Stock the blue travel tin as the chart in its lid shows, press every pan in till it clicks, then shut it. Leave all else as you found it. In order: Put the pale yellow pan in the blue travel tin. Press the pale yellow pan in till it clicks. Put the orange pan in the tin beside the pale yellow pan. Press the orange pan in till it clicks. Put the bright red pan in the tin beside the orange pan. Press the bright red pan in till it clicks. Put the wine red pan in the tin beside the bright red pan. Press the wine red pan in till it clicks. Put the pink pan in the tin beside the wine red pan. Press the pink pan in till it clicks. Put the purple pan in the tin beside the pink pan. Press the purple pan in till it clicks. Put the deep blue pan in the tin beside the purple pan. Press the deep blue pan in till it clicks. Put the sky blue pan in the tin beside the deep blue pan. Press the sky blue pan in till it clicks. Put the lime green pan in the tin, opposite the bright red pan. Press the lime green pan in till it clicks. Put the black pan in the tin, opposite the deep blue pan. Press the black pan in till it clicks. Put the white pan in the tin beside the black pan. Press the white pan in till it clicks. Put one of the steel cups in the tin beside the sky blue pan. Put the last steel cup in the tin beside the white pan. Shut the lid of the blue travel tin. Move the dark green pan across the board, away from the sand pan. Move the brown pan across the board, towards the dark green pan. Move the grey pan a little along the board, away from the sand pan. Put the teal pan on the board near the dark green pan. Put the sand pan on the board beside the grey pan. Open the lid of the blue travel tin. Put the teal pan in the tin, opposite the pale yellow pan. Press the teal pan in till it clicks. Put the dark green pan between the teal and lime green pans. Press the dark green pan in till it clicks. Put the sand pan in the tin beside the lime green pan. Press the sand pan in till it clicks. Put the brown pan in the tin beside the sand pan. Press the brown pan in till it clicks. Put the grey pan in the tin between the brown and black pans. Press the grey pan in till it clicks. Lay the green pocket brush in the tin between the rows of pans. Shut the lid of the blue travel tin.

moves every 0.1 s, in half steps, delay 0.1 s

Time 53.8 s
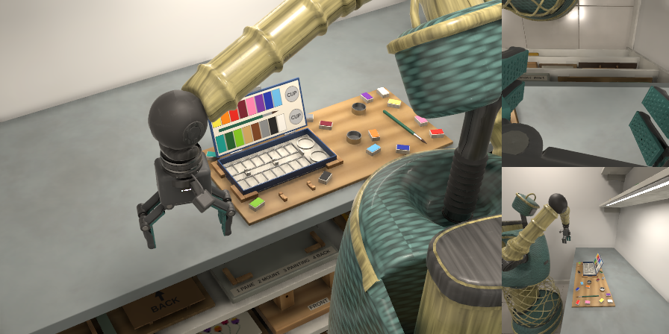C540 R477715469500600499403499476112e571621533

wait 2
R499500502
R495502504501500503500
R491502506501498506500
R489502509502498508500e503506509
R487504513502496511500e506508513
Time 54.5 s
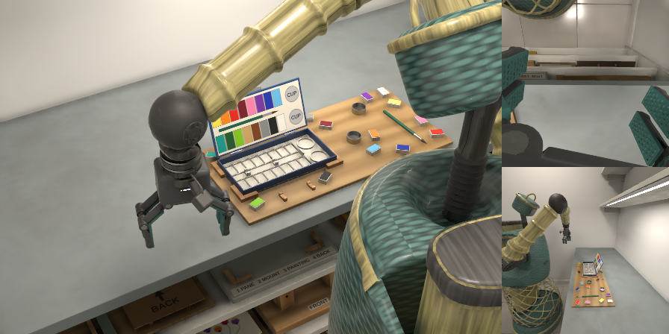C540 R476716470497600500403497475112e572622534

R484504513504496512500e506508513
R481504514504496515500e506506513
R477504516503494517500e509506515
R475502520504494519500e511508517
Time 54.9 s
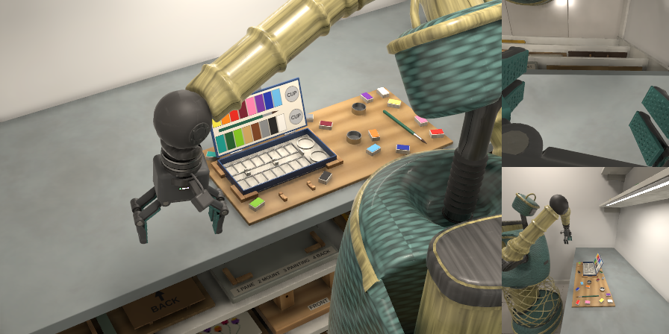C540 R472717473487599502405488472112e573623537

R470500521505494522500e512508518
R467498521505492525500e512508518
R463494523507490526500e513506516
R457488525507488529500e516504515
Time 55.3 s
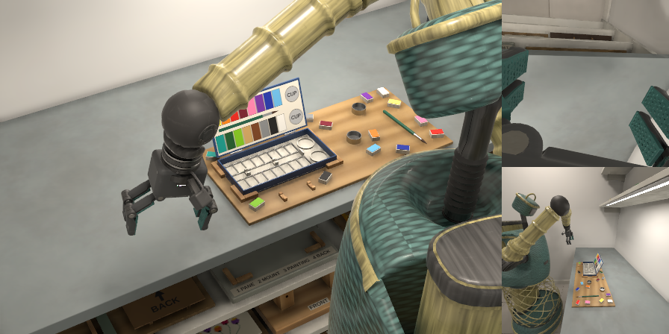C540 R465717478470595504410473466112e575625541

R454482522506486530500e517502514
R452476521507484533500e520500513
R452468521508484534500e521498512
R452462521510482535500e523496508
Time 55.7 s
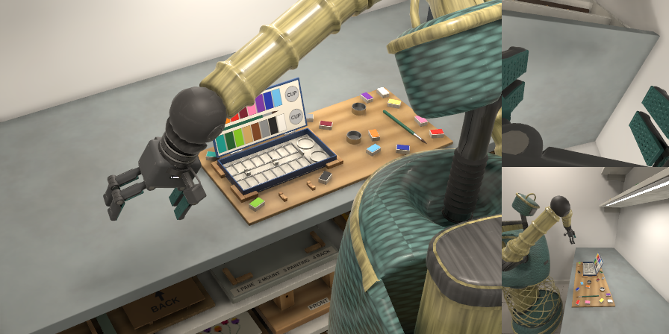C540 R455712483449586505422456455112e579626544

R453456520512478537500e524492507
R456450516513474538500e526490505
R459446511513472538500e527488503
R468446505515470536500e527490503
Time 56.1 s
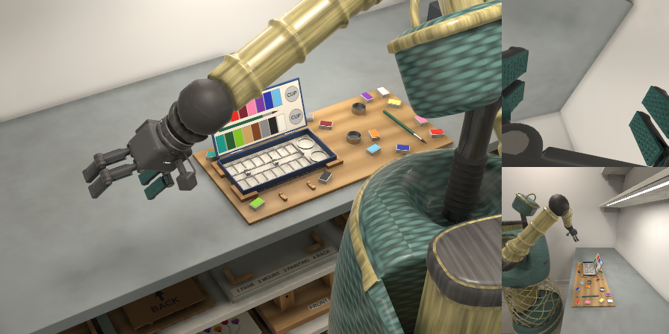C540 R444701487425566499449441437112e584624545

R476446501516466534500e528490504
R484446495518464531500e528490504
R494452491519462529500e528492504
R502460487521460526500e530494505
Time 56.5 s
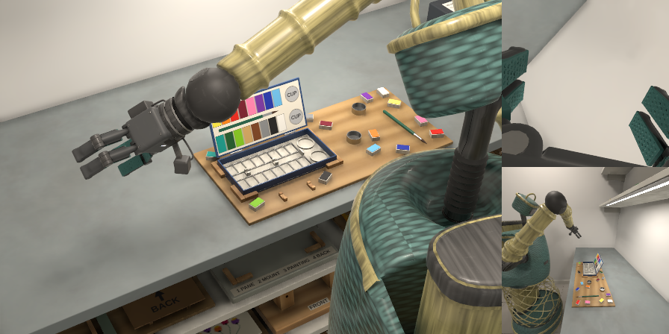C540 R440691486414550487478442422112e590621545

R513468484522458522500e529496507
R522476481524458518500e529494507
R531484482526458515500e530492505
R539496485527456510500e529492503
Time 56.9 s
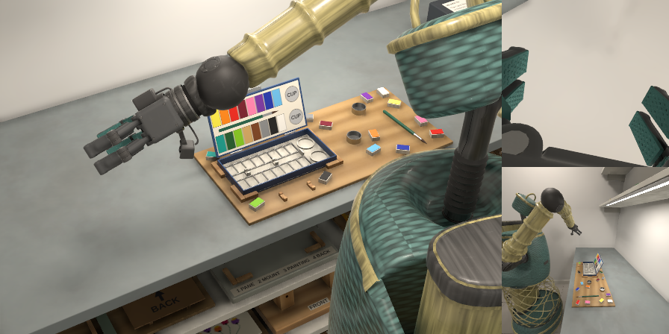C540 R444685482414540468513456411112e597619546

R545506489529456507500
R552516494531456504500
R558526500532458499500e528494502
R563534510534458496500e529496503
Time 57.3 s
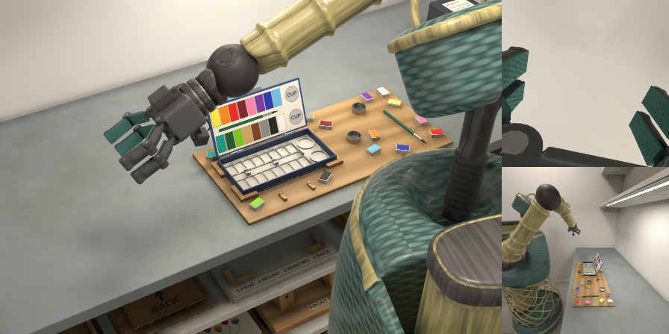C540 R456688480427547450547480414112e603618546

R566540520534460492500e529492500
R569544526535464490500e527490496
R571548537538466487500e528488494
R572550547537468484500e526490493
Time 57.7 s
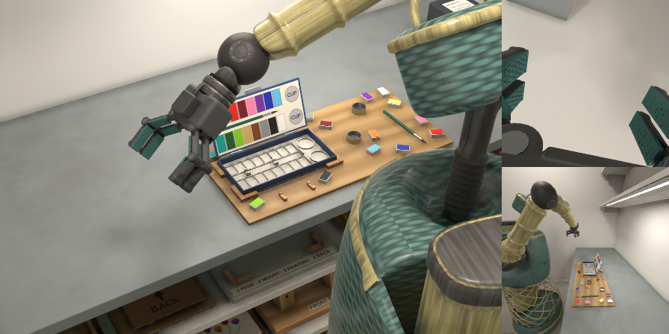C540 R469696485443562446567497426112e610616547

R572548557538470482500e525490495
R571544564539474480500e523490494
R571542571538478479500e522490493
R569538577539480478500e522492493
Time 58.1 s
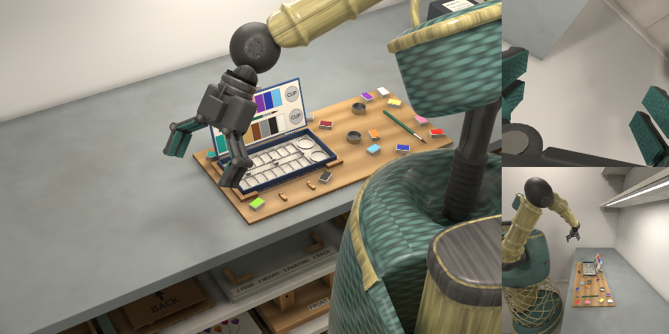C540 R485707498463582457581507442112e616615546

R566530582539482478500e520492492
R562524584538484479500e518492491
R560518583536488478500e517490492
R557514581535490480500e514492493
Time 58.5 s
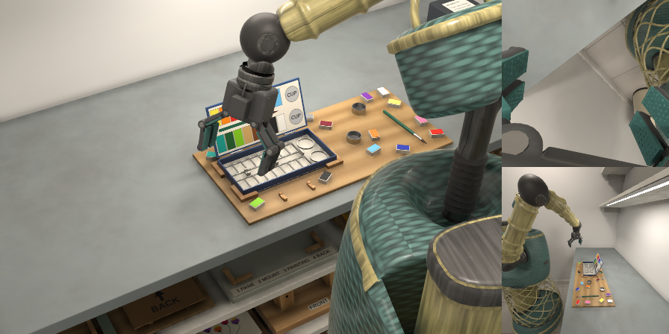C540 R500713516480596478589508455112e621614546

R552508580534492482500e514492493
R549502578532494480500e514494493
R547496574531494482500e513494492
R542494566528496483500e512494493
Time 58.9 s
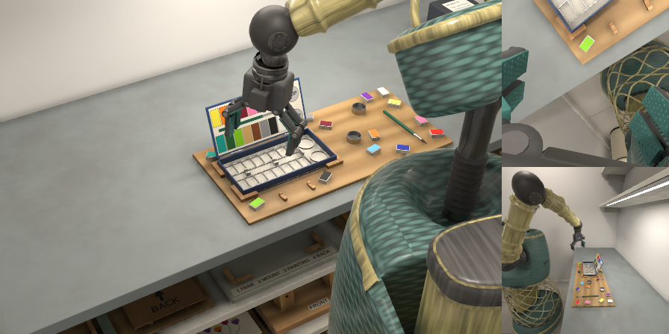C540 R511715534495600501593505463112e626614545

R538492561526498486500e509494494
R533490555523498487500e509494494
R530488549520498487500e506494494
R526490541518500491500e506496494
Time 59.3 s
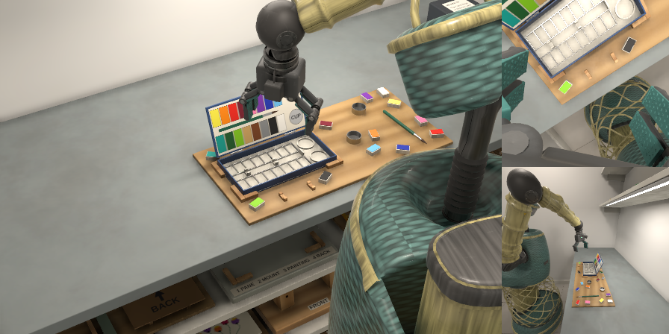C540 R520713547505598519594502466112e628613545

R522490536517500492500e505496496
R519490529513500492500e502498497
R515492522509500494500e502498497
R509496515508500496500e502498497
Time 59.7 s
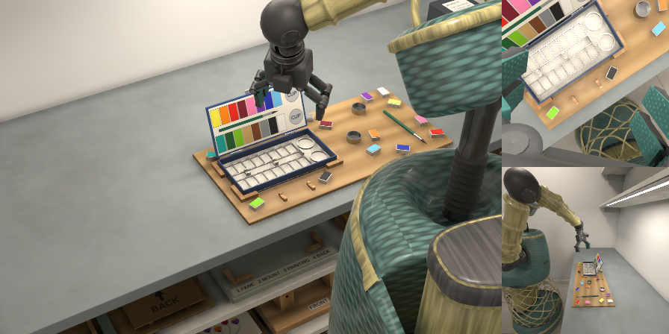C540 R525711555511595529594500466112e630613544

R504496508e499498497
R501498503e498498499
hold
hold
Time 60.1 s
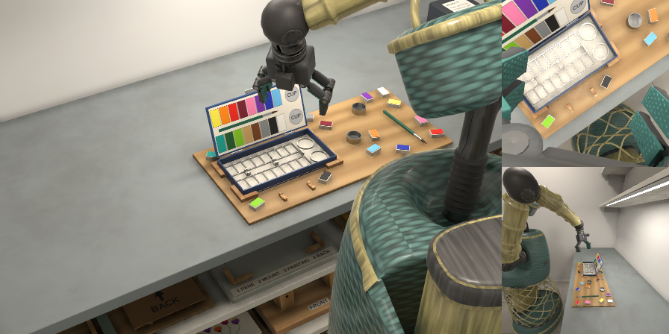C540 R526710556512594532594500466112e630612544

hold
R511510512500500500460
R526524527500500500460
R543538543500500500460e535522523
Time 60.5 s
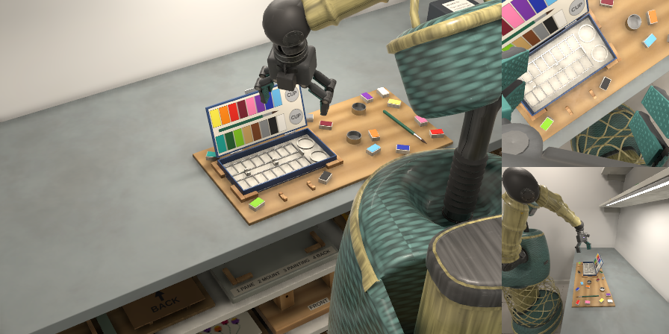C540 R528713559512594532594500466096e632613545

R555548555500500500460e548530529
R559552563502500501466e551532529
R561554564e551532529
R562554565500502500500e552534527
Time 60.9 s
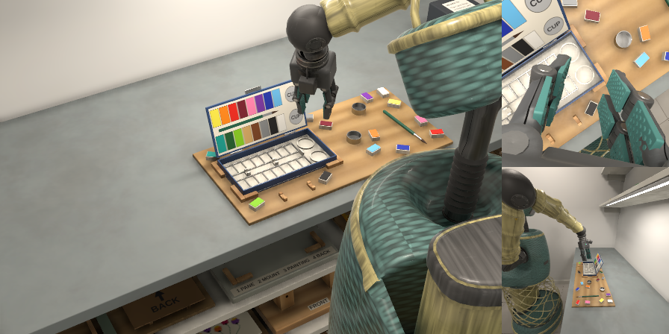C540 R542726574511594532594500466037e643620552

R564554566e551536524
R564554566e549536523
R564550566e552536520
R566540567e555534515
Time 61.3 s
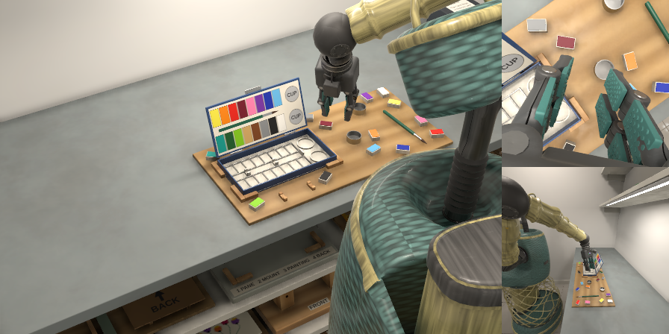C540 R554736587512594531594500465037e654628557

R569532570e560534511
R572522572e563530506
R576514574501502498500e565530500
R576506574e563528496
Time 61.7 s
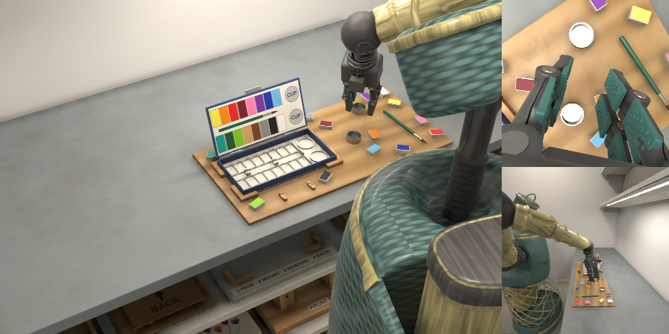C540 R570742603512594531593500464037e668636559

R575502571e562526493
R575502571e558524493
R570506568e552526494
R555516555e536524500
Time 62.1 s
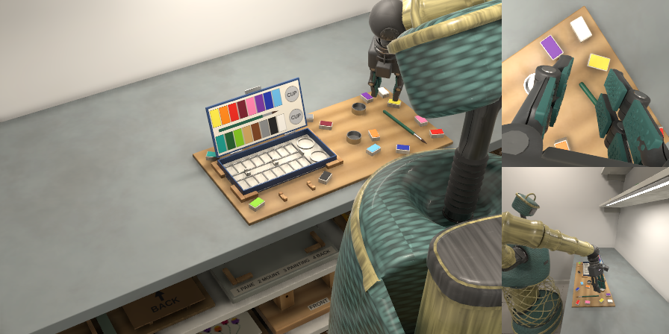C540 R588743620512594531593500464037e681642558

R536522536e519520503
R518516517
hold
hold
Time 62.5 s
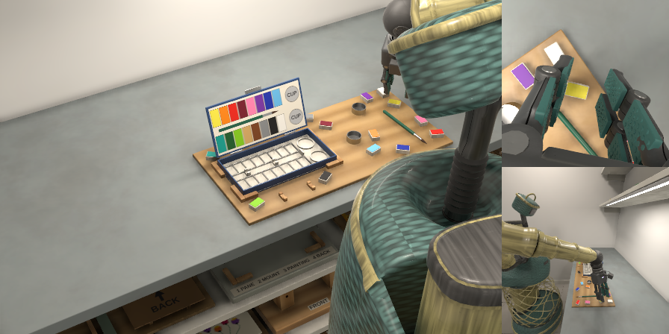C540 R592746623512594532593500464037e684645558

hold
hold
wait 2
R497498501
hold
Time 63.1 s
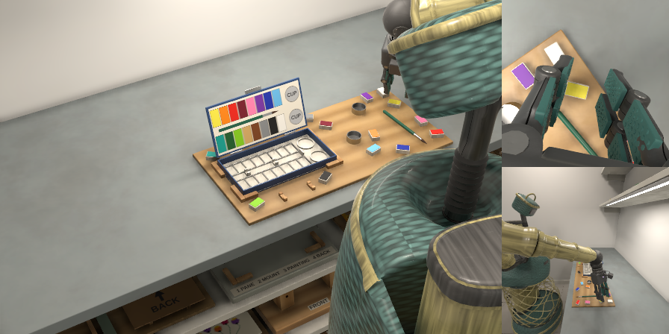C540 R591746623512594532593500464037e684645558

R498500499
hold
hold
R496514502500498500500
R495528504500496500500
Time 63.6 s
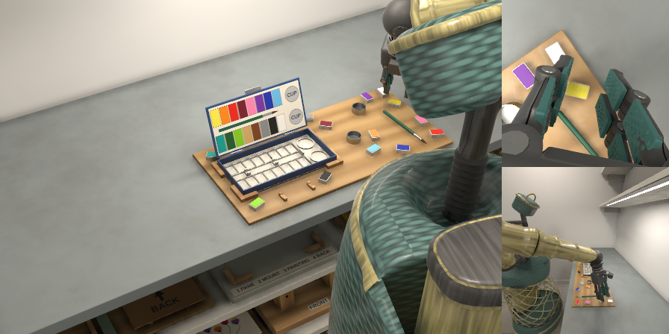C540 R591747623512594532594500465037e683645558

R495532504
R499524502
R500514500
R501508498
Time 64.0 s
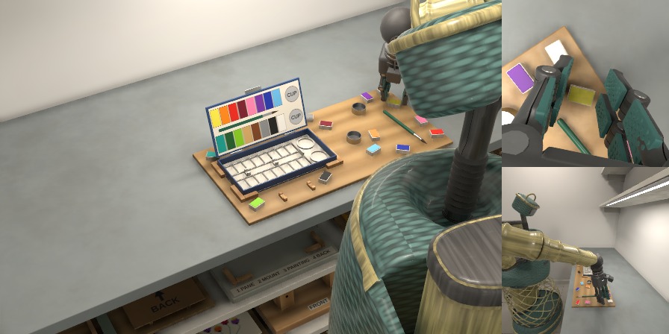C540 R591753624512594532594500466037e682646560

hold
R498500499
R498498499500500500482
hold
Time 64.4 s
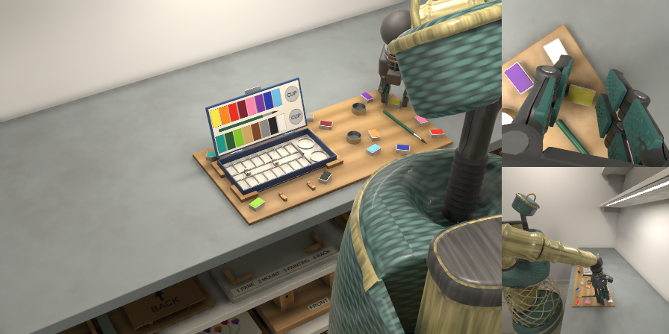C540 R591753624512594532594500466037e682647560

hold
hold
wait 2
R500494500e506504499
R500484500e507500497
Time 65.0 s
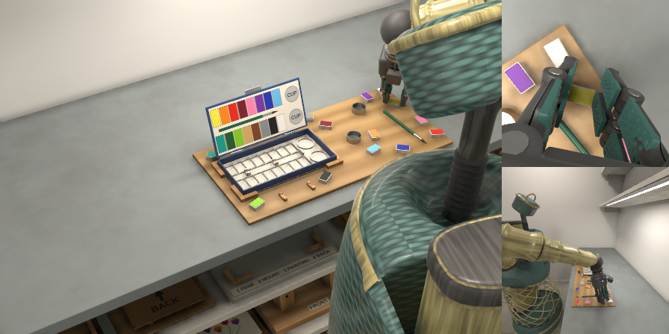C540 R591753624512594532594500466029e682647560

R498470499e506492492
R493458496e503484488
R477456477500504500500e488476490
R455462456500508500500e468468493
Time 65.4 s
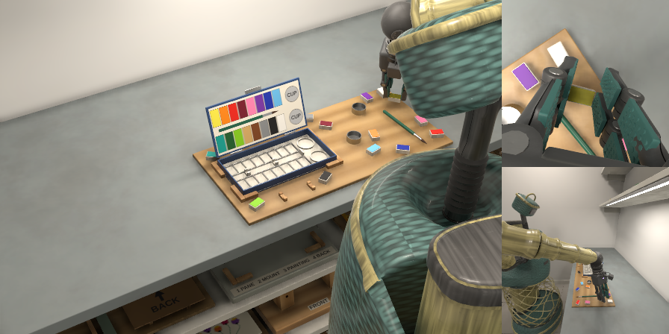C540 R589745622512594532594500465029e682644558

R435478438500512500500e447464501
R427488430500516500500e433466506
R423496428500516500500e424468510
R422500427500518500500e418470508
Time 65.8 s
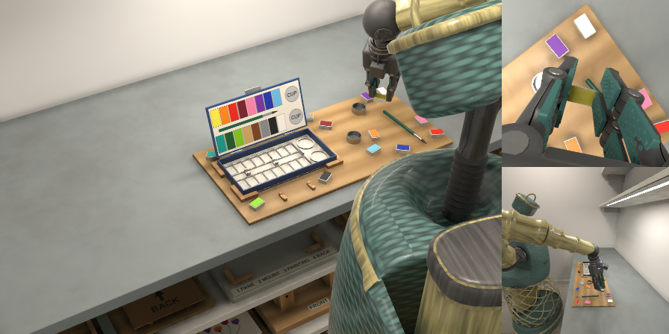C540 R574742607515594531589500455029e668636559

R419500430500520500500e413474508
R417500430497520501500e407476506
R412500437497520501500e403478505
R410500440499520502500e399482505
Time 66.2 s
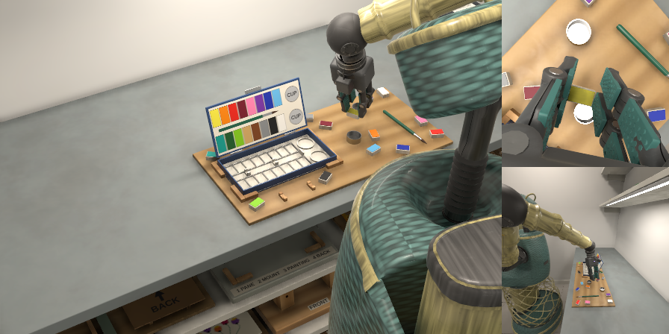C540 R556741593520594528581500442029e648630560

R408502447500520500500e398488502
R406500450500522500500e397492499
R403500450499522502500e397496496
R405500452499522502500e399496493
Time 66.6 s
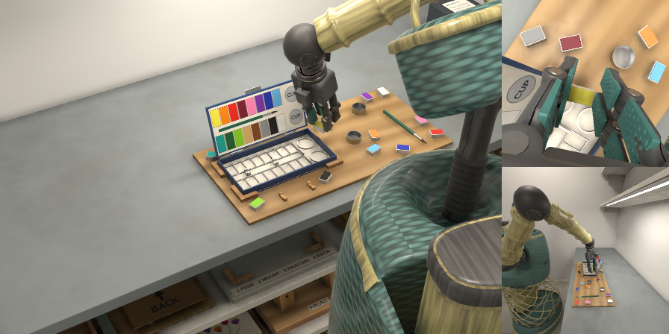C540 R538742583524594525572500431029e625628560

R407502453500520500500e400502491
R405502452502520501500e402506488
R403500450501518503500e405506485
R406500450499516502500e407508481
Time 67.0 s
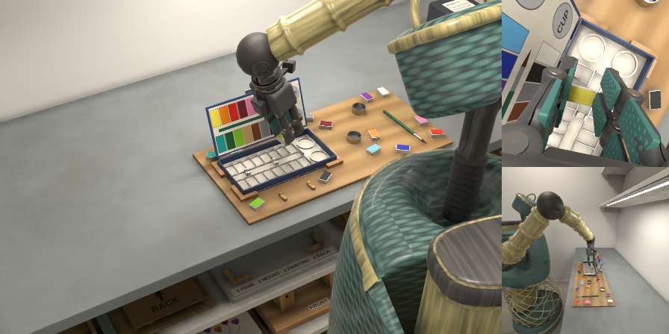C540 R517742572528594521561500420029e603629557

R407504453500516500500e408514480
R412510456500514500500e414520481
R431518464499510502500e431520488
R454524475501506503500e451518494
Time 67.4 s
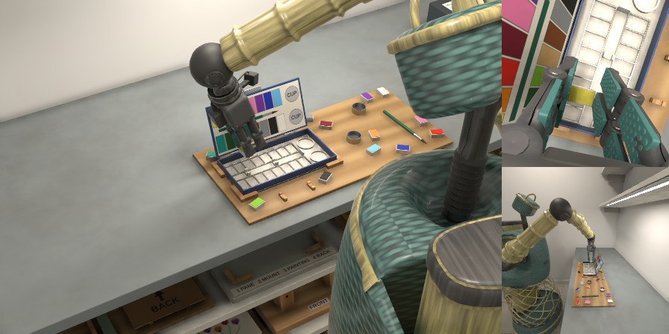C540 R498743562530594517551499414029e584633553

R478518490
hold
R502500501500500500500
hold
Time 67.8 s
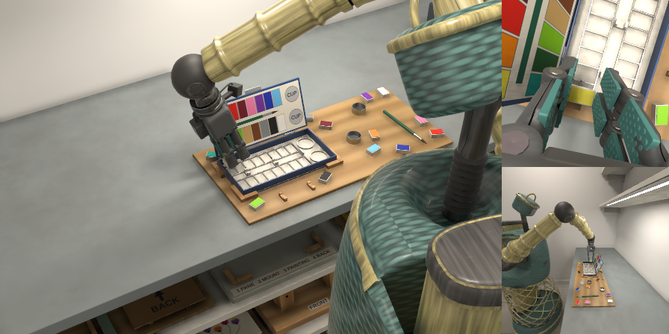C540 R493746560530594517550500413029e581634553

R501502498
R503510499
R503518499500502500500
R502520501
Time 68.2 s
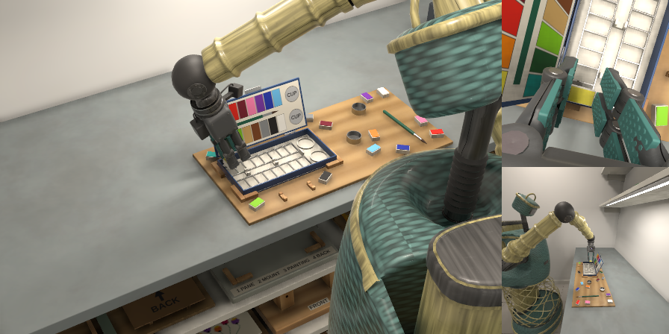C540 R494748560530594517549500413029e580635553

R500518500
R500514500
R500510500
hold
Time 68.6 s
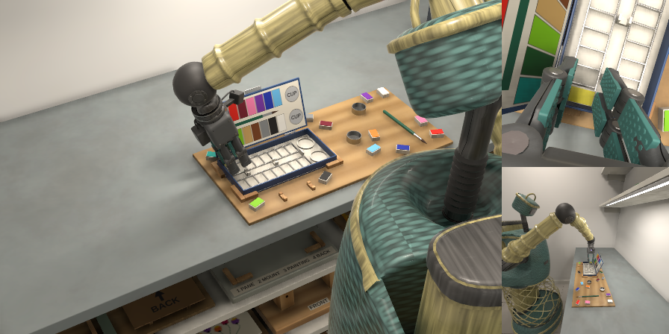C540 R494751560530594517549500413029e579636553

R500504500
hold
hold
R500500500
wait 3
R500500500500500500510
R500500500500500500503
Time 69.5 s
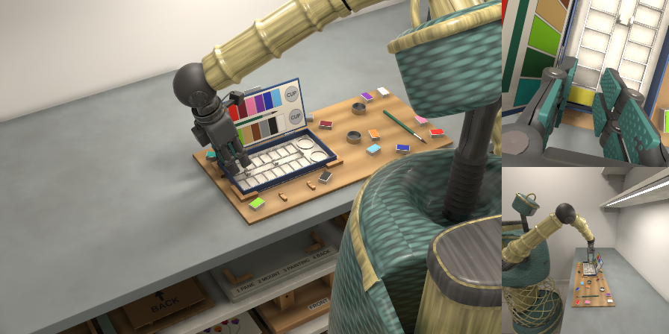C540 R494751560530594517549500413029e579636553

R500498500
R500492500
R503490499
R511490505
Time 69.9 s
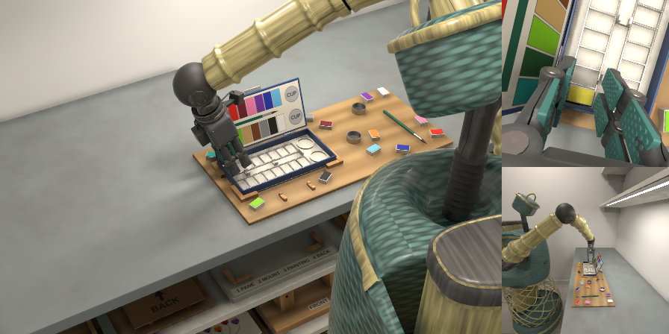C540 R494750560530594517549500413032e580635553

R513494509
R510496507
hold
hold
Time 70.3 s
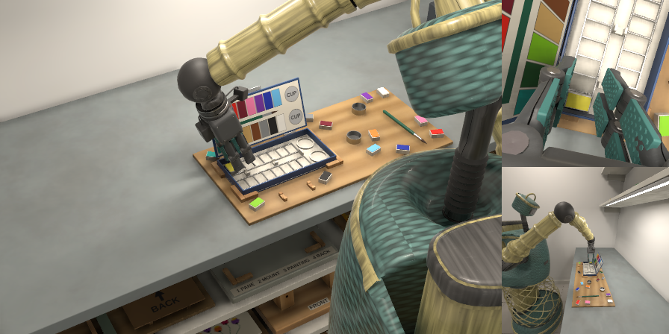C540 R496749561530594517549500413032e582634553

R498500499500500500468
hold
hold
hold
